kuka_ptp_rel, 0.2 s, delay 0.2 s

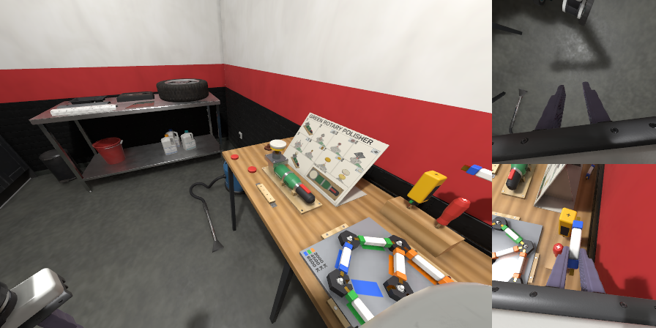R joints 56 134 -77 66 -33 71 -72, 141 -774 280, 56 -6 -83, 0 -100 7, 20. L joints 84 62 -89 129 -95 88 -83, 350 241 95, 0 0 -100, -51 86 0, 35. Torso joints 397. Base. Head -26 34. Camera 150 -39 544, 74 -36 -57, -43 -90 0

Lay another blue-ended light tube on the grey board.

R: PTP_REL {A1 -0.08, A2 -0.08, A3 0.05, A4 -0.01, A5 -0.02, A6 -0.04, A7 0.07}
R: GRIP(8.8)
L: PTP_REL {A1 -0.02, A2 -0.10, A3 -0.02, A4 -0.16, A5 0.01, A6 0.00, A7 -0.06}
SET_base({forward -60.8, left -0.2, turn_left 0.45})
